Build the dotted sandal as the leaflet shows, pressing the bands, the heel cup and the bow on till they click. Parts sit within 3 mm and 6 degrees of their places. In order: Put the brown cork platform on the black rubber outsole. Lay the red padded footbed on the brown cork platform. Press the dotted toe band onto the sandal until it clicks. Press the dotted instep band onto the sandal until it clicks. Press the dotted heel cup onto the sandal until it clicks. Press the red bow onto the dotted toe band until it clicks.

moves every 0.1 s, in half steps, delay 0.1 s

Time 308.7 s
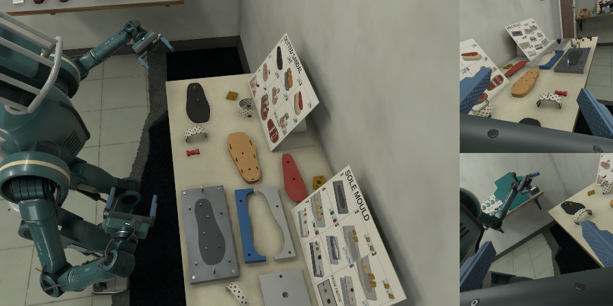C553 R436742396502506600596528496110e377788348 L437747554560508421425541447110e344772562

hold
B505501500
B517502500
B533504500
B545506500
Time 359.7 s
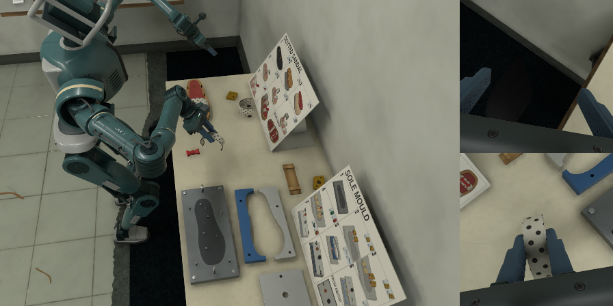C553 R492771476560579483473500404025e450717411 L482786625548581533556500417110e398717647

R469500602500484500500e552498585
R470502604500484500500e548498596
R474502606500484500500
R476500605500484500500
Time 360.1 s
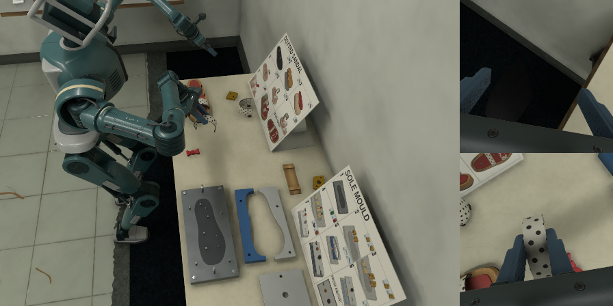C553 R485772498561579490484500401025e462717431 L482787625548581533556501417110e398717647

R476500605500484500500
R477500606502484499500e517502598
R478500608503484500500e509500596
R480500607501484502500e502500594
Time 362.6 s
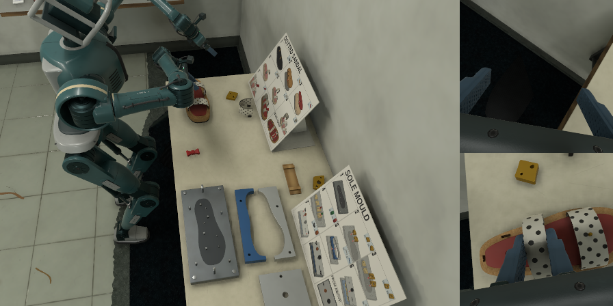C553 R472789560560580509514500401025e464729487 L482787625548581533556501417110e397717647

R500512500
R500512500
R500512500
R500510500
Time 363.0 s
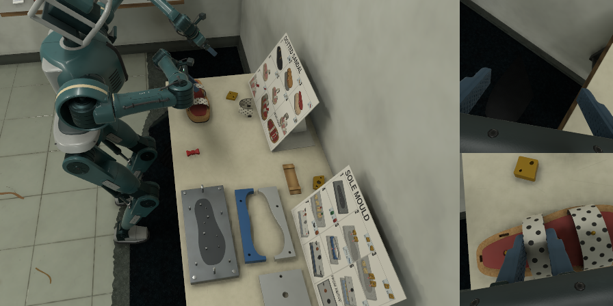C553 R472792560560579509514500401025e463730487 L482787625548581533556501417110e397717647

R500514500
R500520500
R501500502500500500500
R500500500
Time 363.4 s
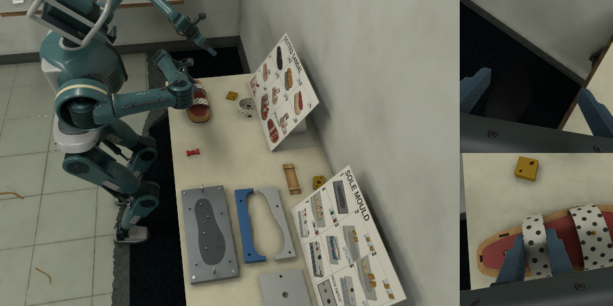C553 R472792560560579509514500401025e463731487 L481786625548581533556501417110e398717647

hold
hold
hold
hold
R500502500498500501523
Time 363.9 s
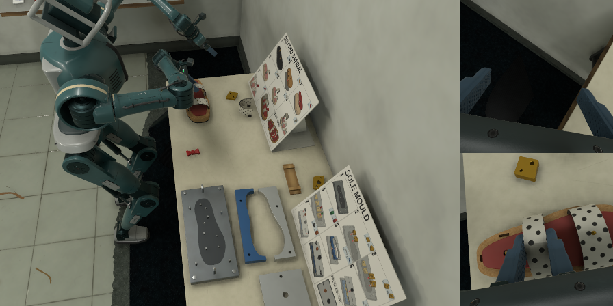C553 R472792560560579509514501401025e463731487 L482787625548581533556501417110e397717647

hold
R502500499
hold
R500496500 L502498499500500500476
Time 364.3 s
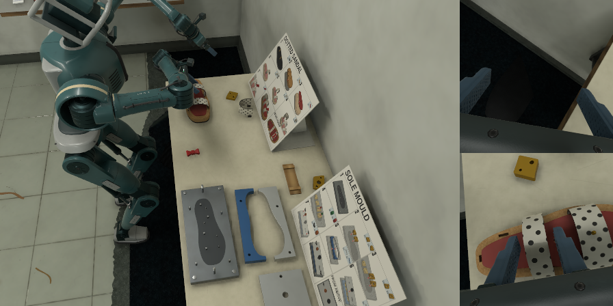C553 R472792560560580509514500401048e463731487 L482787625548581533556501417110e397717647

R501476494 L507486485500502500500
R504450488 L517472469500506500500
R509434464500498500500 L532474441500512500500
R515430438500496500500 L546486419500516500500
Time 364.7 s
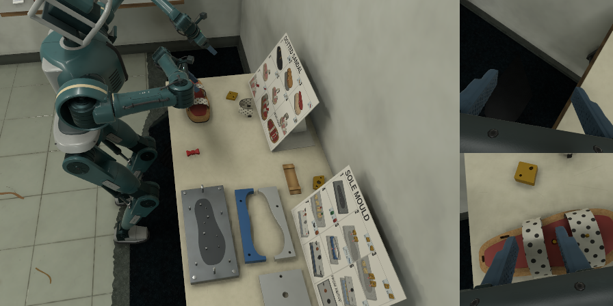C553 R473786559560579509514500401048e464728485 L483784622549581532554501416089e400716646

R523434421500494500500 L552496407500516500500e576486462
R524444412498494501500 L552500407500516500500e577486453
R524450408498496501500 L551502408500518500500e572492450
R524452408498496501500 L551502408498518501500e565500450
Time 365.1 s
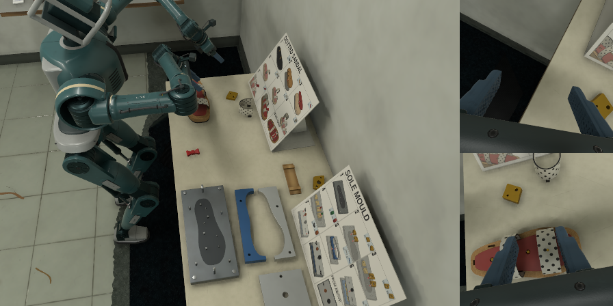C553 R477772543560580511519500402048e468718467 L495782603552581526544501410086e415713638

R524450408498494501500 L552498407500518500500e565496443
R524450408498494501500 L551498406500518500500
R524452408498494501500 L550500407500518500500
R523450411500494503500 L551500408499518498500
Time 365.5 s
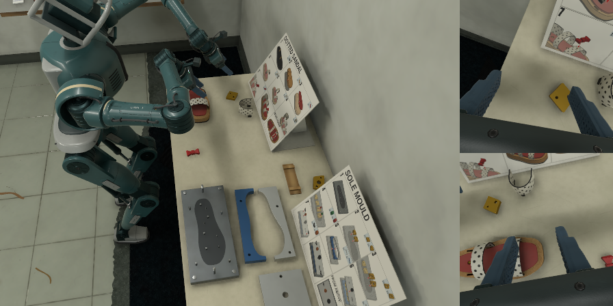C553 R482761522559580513523500403048e465712442 L506782582554582519531501405086e430713625

R524450408500496503500 L552500407499518498500
R524450408500496500500e442486399 L551500406500518500500e546506426
R524450408500494500500 L551500406500518500500e543506421
R524450408498494501500 L551504408499518498500e537514423
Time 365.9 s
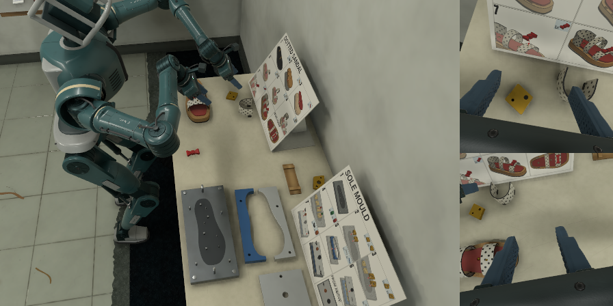C553 R487750502557580516527500404048e455709419 L518782562556582511518501402086e441715610

R525452410498494501500 L544518420499516498500
R525452410498494501500 L536530436500512500500
R525450410498494501500 L521534463500506500500
R523450411 L507528485
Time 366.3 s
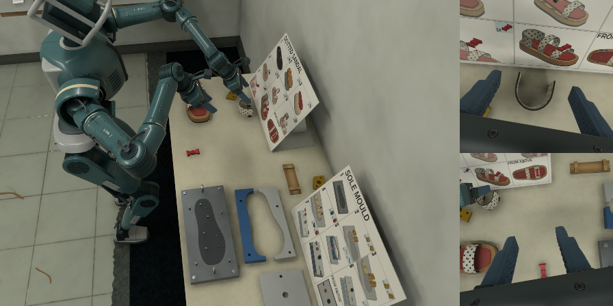C553 R492739482556581518532500405048e440710402 L528786544557582504507501400086e447719594

R517460430498496501500 L500516500499502498500
R513472452 L500506503
R509486474
R501496492500500500500
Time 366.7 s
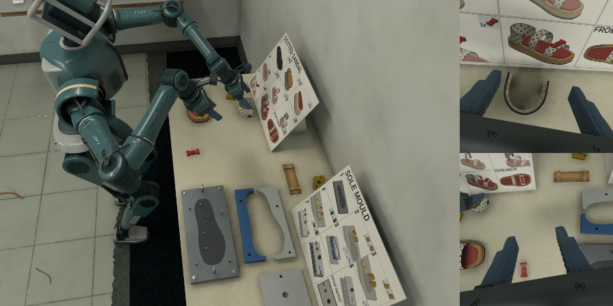C553 R495730466555581520535499406048e430712395 L528790543557582503505500400086e448722593

hold
hold
L501514504
L501530509
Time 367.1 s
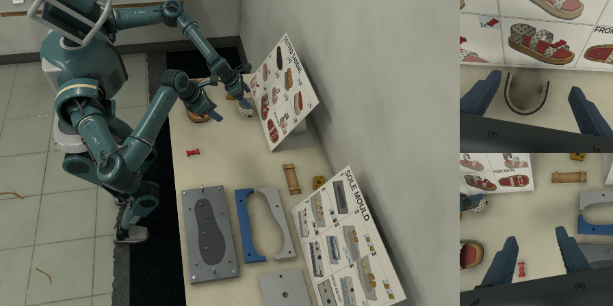C553 R495729465555581520535500406048e430712394 L528790543557582503505500400086e448722593

L502540510
L502544510
L501542504
L500538500
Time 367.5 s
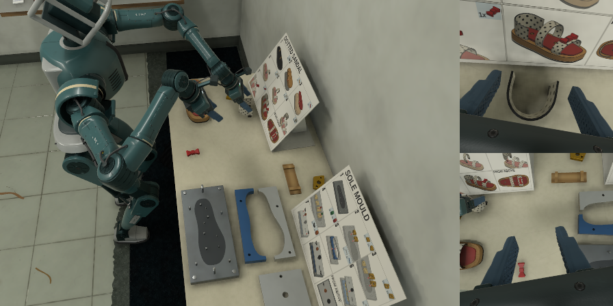C553 R495729465555581520535499406048e430712394 L529798545557582503505500400086e448727593

L500528500
L500520500
L500510500
hold
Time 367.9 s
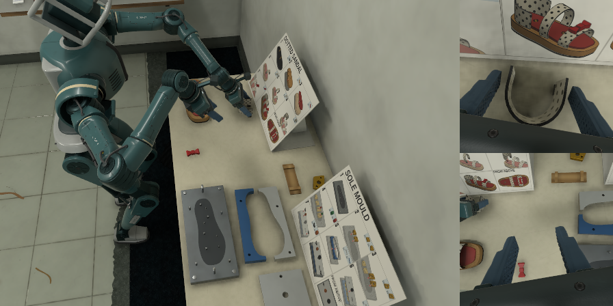C553 R495729465555581520535499406048e430712394 L529804545557582503505500400086e448731591

hold
L500500500500502500471
hold
hold
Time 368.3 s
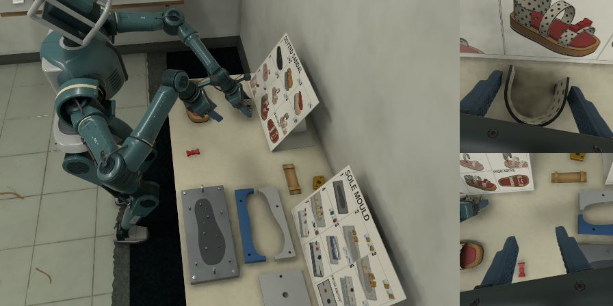C553 R495729465555581520535499406048e430712394 L529805545557582503505500400079e448731591

hold
hold
hold
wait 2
L500472500500498500490
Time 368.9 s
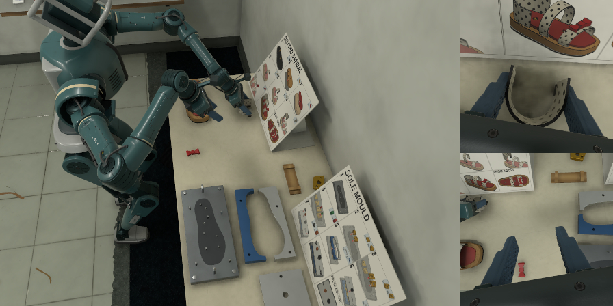C553 R495729465555581520535499406048e430712394 L529805545557582503505500400064e448731591

L500440500e501460509
R500500500e499502498 L497412502500502500500e498442518
Re497494500 L492400506501506502500
L474404516501518502500
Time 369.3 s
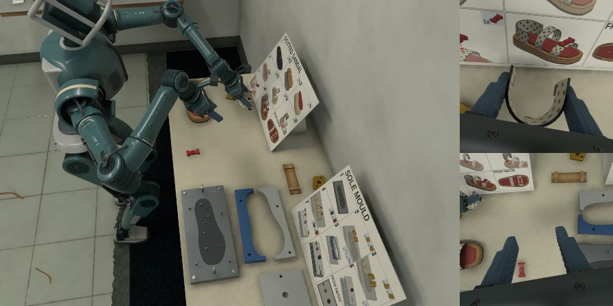C553 R496730465555581520535500406048e430712394 L528790545558582502504500400064e448724594

L454420525501534502500
L435452536500548500500
L422482542498556501500
L416498544500560503500
